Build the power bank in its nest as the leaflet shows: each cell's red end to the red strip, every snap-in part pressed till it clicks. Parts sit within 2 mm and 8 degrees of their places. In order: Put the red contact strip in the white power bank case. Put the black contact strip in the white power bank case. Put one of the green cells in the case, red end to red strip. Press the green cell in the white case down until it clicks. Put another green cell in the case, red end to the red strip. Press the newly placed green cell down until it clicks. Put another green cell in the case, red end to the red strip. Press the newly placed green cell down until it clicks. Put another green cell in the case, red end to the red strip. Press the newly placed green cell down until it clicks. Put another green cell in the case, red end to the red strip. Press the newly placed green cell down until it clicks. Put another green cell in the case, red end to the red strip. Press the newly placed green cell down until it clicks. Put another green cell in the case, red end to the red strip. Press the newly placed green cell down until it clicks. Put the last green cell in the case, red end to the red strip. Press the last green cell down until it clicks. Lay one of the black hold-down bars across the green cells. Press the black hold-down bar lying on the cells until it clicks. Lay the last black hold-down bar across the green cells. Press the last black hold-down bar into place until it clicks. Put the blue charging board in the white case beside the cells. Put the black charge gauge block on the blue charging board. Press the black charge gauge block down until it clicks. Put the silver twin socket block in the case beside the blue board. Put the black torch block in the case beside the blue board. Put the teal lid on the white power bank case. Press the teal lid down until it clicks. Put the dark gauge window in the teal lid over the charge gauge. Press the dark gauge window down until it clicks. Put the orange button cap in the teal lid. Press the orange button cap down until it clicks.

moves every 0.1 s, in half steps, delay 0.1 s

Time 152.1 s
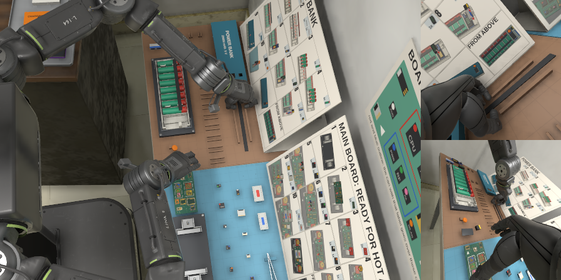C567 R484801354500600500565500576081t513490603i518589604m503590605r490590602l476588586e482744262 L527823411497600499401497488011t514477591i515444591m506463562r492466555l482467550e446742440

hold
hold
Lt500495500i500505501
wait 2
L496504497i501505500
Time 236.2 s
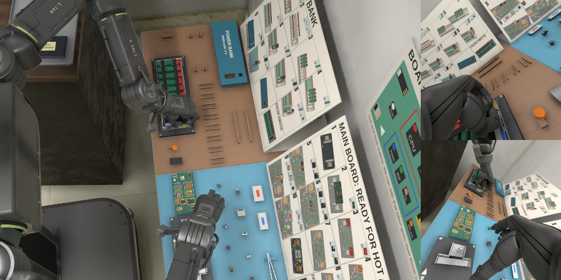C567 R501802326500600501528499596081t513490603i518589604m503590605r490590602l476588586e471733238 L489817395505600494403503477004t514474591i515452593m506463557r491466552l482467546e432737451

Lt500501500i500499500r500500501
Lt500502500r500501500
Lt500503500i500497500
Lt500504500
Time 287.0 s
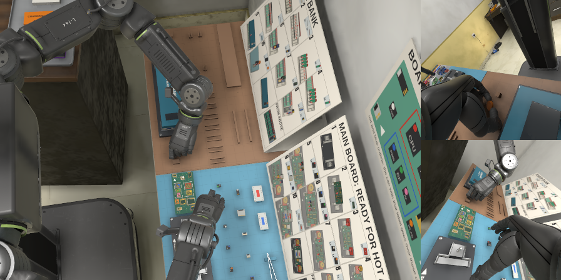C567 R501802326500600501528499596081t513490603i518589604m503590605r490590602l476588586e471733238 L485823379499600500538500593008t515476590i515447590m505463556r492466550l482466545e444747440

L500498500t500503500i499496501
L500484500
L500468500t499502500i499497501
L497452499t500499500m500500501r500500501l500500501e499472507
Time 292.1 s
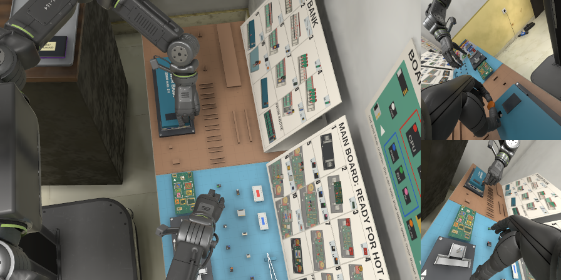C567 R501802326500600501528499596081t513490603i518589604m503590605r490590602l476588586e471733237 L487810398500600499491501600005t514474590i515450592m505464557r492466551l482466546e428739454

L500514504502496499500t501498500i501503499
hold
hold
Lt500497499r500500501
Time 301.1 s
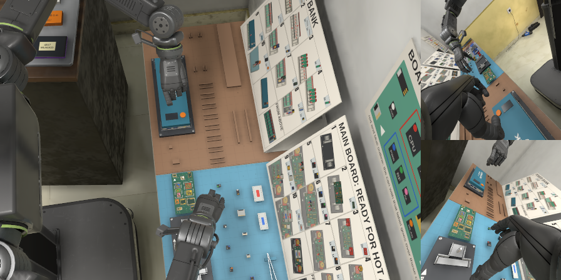C567 R501802326500600501528499596081t513490603i518589604m503590605r490590602l476588586e471733237 L479792406499600500487500599026t513487590i513434591m505463563r492466555l482467550e413733460

hold
hold
hold
hold
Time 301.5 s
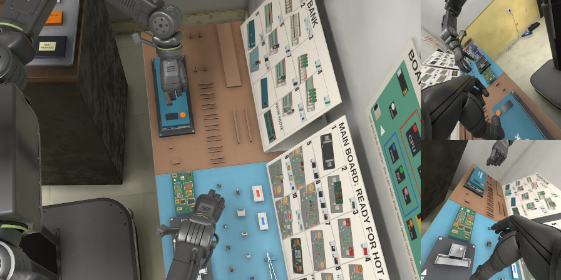C567 R501802326500600501528499596081t513490603i518589604m503590605r490590602l476588586e471733237 L479792406499600500487500599026t513487590i513434591m505463563r492466555l482467550e413733460

done
